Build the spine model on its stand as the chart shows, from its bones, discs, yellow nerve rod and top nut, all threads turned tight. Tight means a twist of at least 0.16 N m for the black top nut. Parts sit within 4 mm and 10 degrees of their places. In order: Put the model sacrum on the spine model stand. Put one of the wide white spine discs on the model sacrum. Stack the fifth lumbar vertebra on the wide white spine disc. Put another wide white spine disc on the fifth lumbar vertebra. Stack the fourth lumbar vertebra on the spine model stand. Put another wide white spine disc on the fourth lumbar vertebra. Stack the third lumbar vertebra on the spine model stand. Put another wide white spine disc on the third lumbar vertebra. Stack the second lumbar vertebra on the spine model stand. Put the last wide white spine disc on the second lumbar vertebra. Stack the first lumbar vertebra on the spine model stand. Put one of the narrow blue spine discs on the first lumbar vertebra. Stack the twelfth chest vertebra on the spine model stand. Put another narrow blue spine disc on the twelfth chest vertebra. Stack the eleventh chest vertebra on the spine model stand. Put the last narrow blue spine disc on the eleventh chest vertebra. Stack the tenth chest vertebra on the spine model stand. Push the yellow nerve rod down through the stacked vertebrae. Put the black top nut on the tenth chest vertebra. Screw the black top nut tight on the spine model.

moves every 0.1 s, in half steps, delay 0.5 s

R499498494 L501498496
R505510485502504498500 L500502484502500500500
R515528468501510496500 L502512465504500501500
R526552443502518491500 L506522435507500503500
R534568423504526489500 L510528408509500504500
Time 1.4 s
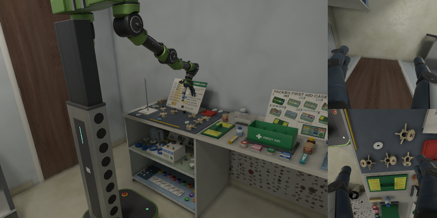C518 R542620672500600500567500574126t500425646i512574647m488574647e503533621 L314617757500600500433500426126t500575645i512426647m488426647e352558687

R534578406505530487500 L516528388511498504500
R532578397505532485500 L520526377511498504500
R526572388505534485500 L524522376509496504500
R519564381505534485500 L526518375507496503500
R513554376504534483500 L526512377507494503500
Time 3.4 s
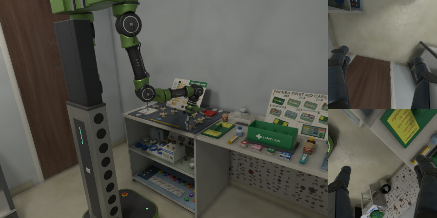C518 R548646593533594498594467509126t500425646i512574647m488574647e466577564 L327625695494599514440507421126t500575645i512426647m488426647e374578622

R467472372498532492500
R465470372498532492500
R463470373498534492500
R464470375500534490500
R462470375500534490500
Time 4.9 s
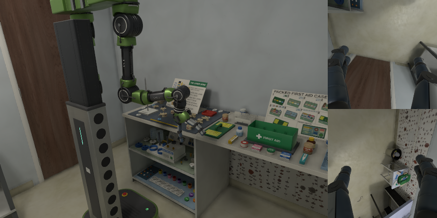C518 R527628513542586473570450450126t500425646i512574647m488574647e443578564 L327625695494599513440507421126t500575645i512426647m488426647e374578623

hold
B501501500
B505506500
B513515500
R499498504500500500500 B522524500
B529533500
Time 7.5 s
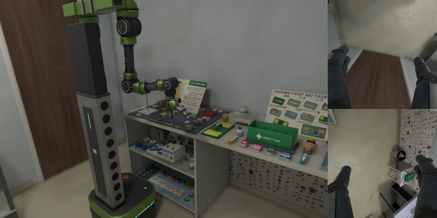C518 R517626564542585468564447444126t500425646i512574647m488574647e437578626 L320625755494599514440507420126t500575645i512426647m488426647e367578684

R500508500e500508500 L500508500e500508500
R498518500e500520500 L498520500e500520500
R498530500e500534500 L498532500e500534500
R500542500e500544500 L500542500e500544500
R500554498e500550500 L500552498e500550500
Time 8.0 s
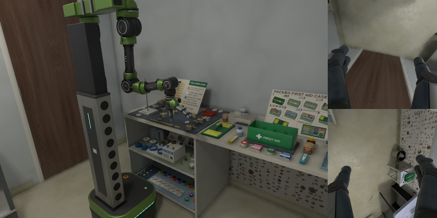C518 R517626565542585468564447445126t500425646i512574647m488574647e437578626 L320625756494599513440507420126t500575645i512426647m488426647e367578684

R500564498e500552500 L500562498e500552498
R500564498e500552500 L500564498e500552498
R500560500e500552500 L500560500e500552500
R498554500e500552500 L500556500e500552500
R498550500e500552500 L500550500e500552500
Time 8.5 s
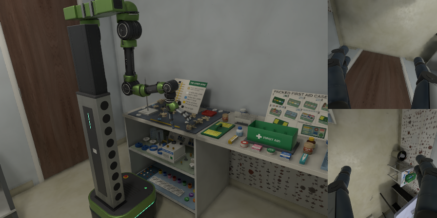C518 R517631565542585468564447445126t500425646i512574647m488574647e437583626 L320631756494599513440507420126t500575645i512426647m488426647e367583684

R498550500e500552500 L500552498e500552500
R500550498e500552500 L500550498e500552500
R500550498e500552500 L498550498e500552500
R500552498e500552500 L498550500e500552500
R500550500e500552500 L498550500e500552500
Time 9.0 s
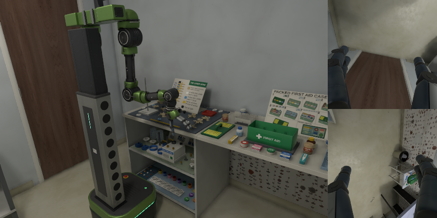C518 R517644565542585468564447445126t500425646i512574647m488574647e437593626 L320644756494599513440507420126t500575645i512426647m488426647e367593684

R500550500e500552500 L500550500e500552500
R500552500e500552500 L500552500e500552500
R500550500e500552500 L500550498e500552500
R500552500e500552500 L500552498e500552500
R500552498e500552500 L500552498e500552500
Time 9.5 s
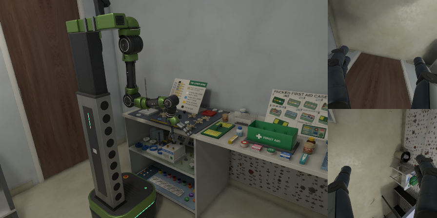C518 R517655565542585468564447445126t500425646i512574647m488574647e437604626 L320654756494599513440507420126t500575645i512426647m488426647e367604684

R498552498e500552500 L500552500e500552500
R498550498e500552500 L500552500e500552500
R498550500e500552500 L500552500e500552500
R500550500e500552500 L500550500e500552500
R500552500e500552500 L498550498e500552500
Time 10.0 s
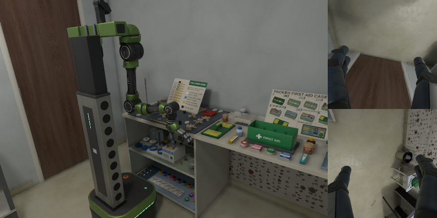C518 R517666565542585468564447445126t500425646i512574647m488574647e437615626 L320665756494599513440507420126t500575645i512426647m488426647e367615684

R500550500e500552500 L498550498e500552500
R500548500e500552500 L498548498e500552500
R500540498e502552500 L500540500e500552500
R500530498e502544500 L500530500e500544502
R500518498e502528500 L500518500e500528500
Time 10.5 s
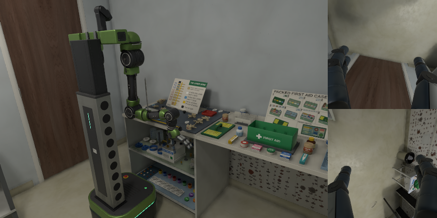C518 R517676565542585468564447445126t500425646i512574647m488574647e437626626 L320676756494599513440507420126t500575645i512426647m488426647e367626684

hold
hold
hold
L518488515504508499500t500495500i500505500m500505500
L540472532510518500500t500488500i500512500m500512500
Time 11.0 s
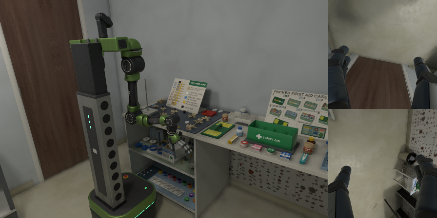C518 R517684565542585468564447445126t500425646i512574647m488574647e437637626 L320684756494599513440507420126t500575645i512426647m488426647e367637684

L562454550515530501500t500488500i500512500m500512500
L577442561518538500500t500489500i500511500m500511500
L584436565518542500500t500489500i500511500m500511500
L587434567518542500500t500489500i500511500m500511500
L589436568516542500500t500489500i500511500m500511500
L593436567516544500500t500489500i500511500m500511500
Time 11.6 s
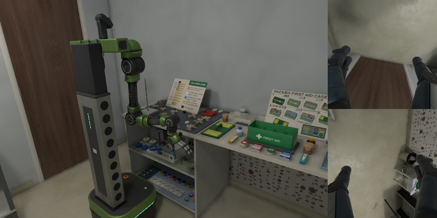C518 R517685565543585468564447445126t500425646i512574647m488574647e437638626 L321684757495599515438508422126t500572646i512429647m488429647e367638683

L595438567516544500500t500489500i500511500m500511500
L596438565516544500500t500489500i500511500m500511500
L599442560514542499500t500489500i500512500m500512500
L603444557512542499500t500488500i500512500m500512500
L606448552512542499500t500492500i500508500m500508500
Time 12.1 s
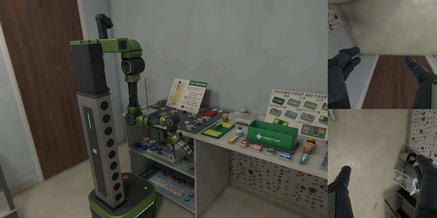C518 R517686565542585468564447445126t500425646i512574647m488574647e437638626 L338672770499596527420516443089t500554646i512447647m488448647e364638684

L611450549510542500500t500492498i500506499m500506499
L616456544510540500500t500496500i500503500m500503500
L619460537510538498500t500492498i500506499m500506499
L621468530509538496500t500483495i500514497m500514497
L625472526507538494500t500497499i500503499m500503499
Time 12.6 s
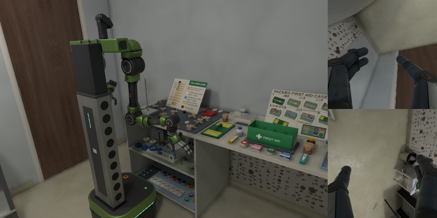C518 R517686565542585468564447445126t500425646i512574647m488574647e437638626 L361658785509593537405519475053t500536646i512465647m488465647e363639691

L626478521505538495500t500505502i500498501m500498501
L627482519505536495500
L629486518505536493500
L629486518505536493500
L628486521505538495500
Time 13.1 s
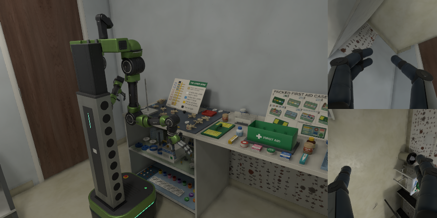C518 R517686565542585468564447445126t500425646i512574647m488574647e437638626 L385649794520590539402520504031t500523644i512475646m488475646e366638701

L628484521505538497500
L626480523507538496500
L626476525507538496500
L625474526508538498500
L625470526510536498500
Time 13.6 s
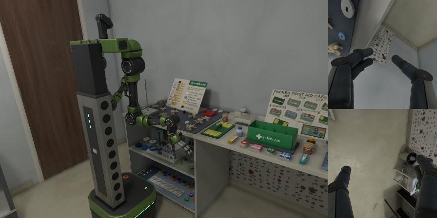C518 R517686565542585468564447445126t500425646i512574647m488574647e437638626 L413645799533588535407523530037t500528646i512474647m488474647e373637710

L625468526512536499500
L625468526512536499500
L625470526512536499500
L622476524512534499500
L607492521510528498500
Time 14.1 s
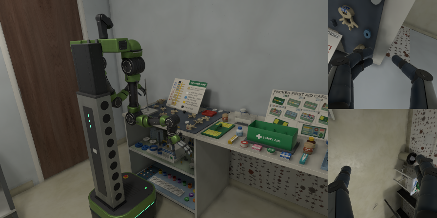C518 R517686565542585468564447445126t500425646i512574647m488574647e437638626 L437642803542586529418522553037t500528646i512474647m488474647e384633719

L585508516508520498500
L553512509506512499500
hold
hold
hold
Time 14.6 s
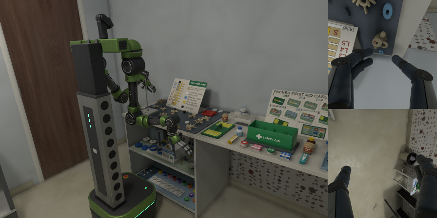C518 R517686565542585468564447445126t500425646i512574647m488574647e437638626 L467636809549584522437517576037t500528646i512474647m488474647e397625728

L498500500
hold
hold
L496516501
L496534501
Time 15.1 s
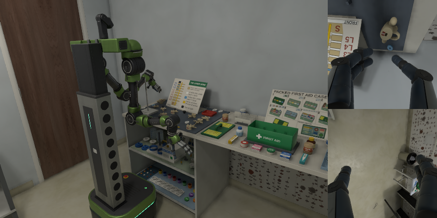C518 R517686565542585468564447445126t500425646i512574647m488574647e437638626 L478637811552583521444514582037t500528646i512474647m488474647e402622730

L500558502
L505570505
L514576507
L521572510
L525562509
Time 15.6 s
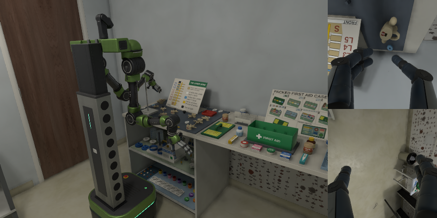C518 R517686565542585468564447445126t500425646i512574647m488574647e437638626 L479638811552583521444514582037t500528646i512474647m488474647e402622730

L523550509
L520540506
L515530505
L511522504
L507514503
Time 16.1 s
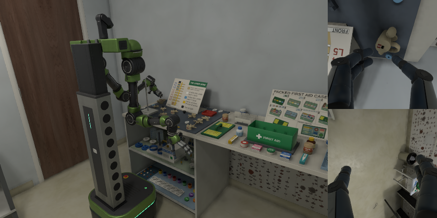C518 R517686565542585468564447445126t500425646i512574647m488574647e437638626 L481653813552583521444514582037t500528646i512474647m488474647e401623729

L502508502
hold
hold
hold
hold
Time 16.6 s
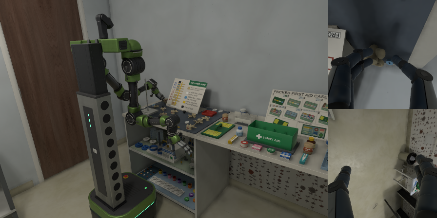C518 R517686565542585468564447445126t500425646i512574647m488574647e437638626 L485661814552583521444514582037t500528646i512473647m488474647e403622730

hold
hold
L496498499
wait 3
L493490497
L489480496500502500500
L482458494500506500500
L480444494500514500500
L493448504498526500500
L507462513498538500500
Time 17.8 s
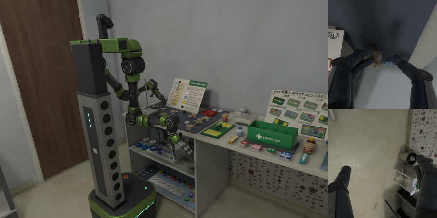C518 R517686565542585468564447445126t500425646i512574647m488574647e437638626 L485662814552583521444514582037t500528646i512473647m488473647e403622730

L517472523500544498500
L522478526500546498500
L522476524500548498500
L521474522500548500500
L521474520500548500500
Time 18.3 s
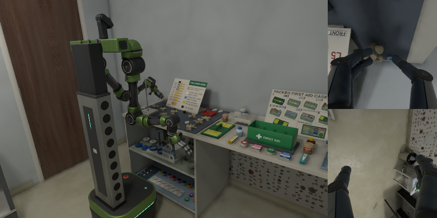C518 R517686565542585468564447445126t500425646i512574647m488574647e437638626 L483655813552583518448514584037t500528646i512473647m488473647e401623730

L521476520502546500500
L518474518502546498500
L514474517502546498500
L518492508502538498500
L522516499502526498500
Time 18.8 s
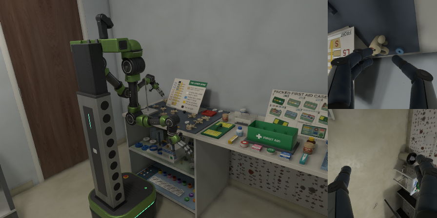C518 R517686565542585468564447445126t500425646i512574647m488574647e437638626 L487649818555583498481515597037t500528646i512473647m488473647e403617738

L520522496500514498500
L511514495
L503504497500502500500
hold
hold
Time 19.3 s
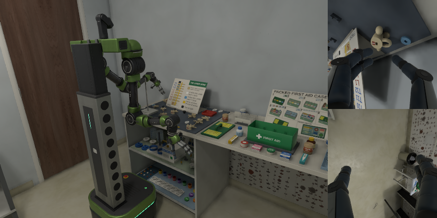C518 R517686565542585468564447445126t500425646i512574647m488574647e437638626 L492645821552583481514514598037t500528646i512473647m488473647e407608748

L498502492500490500500
L499506486500478500500
L501512477500466500500
L504516470502458500500
L505520468502452500500
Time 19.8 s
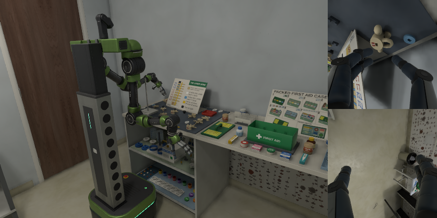C518 R517686565542585468564447445126t500425646i512574647m488574647e437638626 L495648820551583477520514597037t500528646i512473647m488473647e408606749

L508524470502452500500
L513532475500458500500
L520540479500466500500
L520542487500478500500
R498500500 L519538494
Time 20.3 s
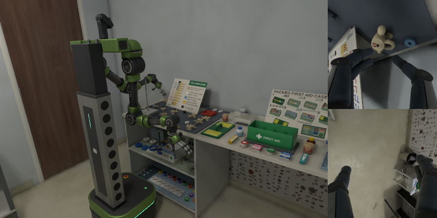C518 R517686565542585468564447445126t500425646i512574647m488574647e437638626 L495650818554583486504514599037t500528646i512473647m488473647e407611743

L514528497
L510522498
L507520494t500499500
hold
hold
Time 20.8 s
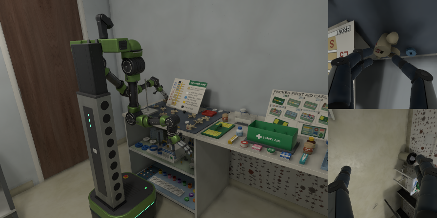C518 R517686565542585468564447445126t500425646i512574647m488574647e437638626 L498657813556583502476514596037t500528646i512473647m488473647e408615736

hold
Lm500502500
hold
hold
Lm500503500
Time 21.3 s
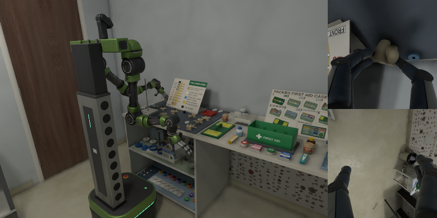C518 R517686565542585468564447445126t500425646i512574647m488574647e437638626 L501661813556583503474514596038t500528646i512473647m488472647e410614736

L494496501
L490488500
L482474500498496498500m500503499
L475456497490490494500
L472450496483482489500m500500499
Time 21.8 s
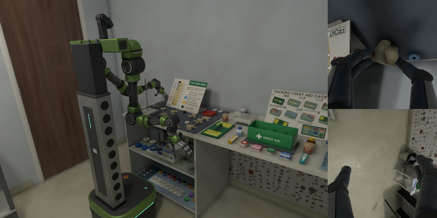C518 R517686565542585468564447444126t500425646i512574647m488574647e437638626 L501661813556583503475514596038t500528646i512473647m488472647e410614736

L478458495477476487500m500498501
L486474493472470484500m500498501
L491484496470468484500
L495490497470466484500
L496492499470466484500
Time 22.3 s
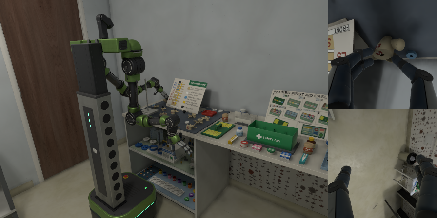C518 R517686565542585468564447445126t500425646i512574647m488574647e437638626 L498657813557582502472517594037t500528646i512473647m488475646e409615736

L496492499470466484500
L496494499470466484500
L496494501470466484500
L496496501470466486500
L496496501470464486500
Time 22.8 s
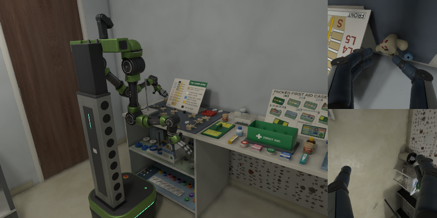C518 R517686565542585468564447445126t500425646i512574647m488574647e437638626 L496652812566575500455539580038t500528646i512473647m488473647e407616737

L496496501470464486500
L496496501470464486500
L496496501472464486500
L497496503472464486500
L498498502472464486500
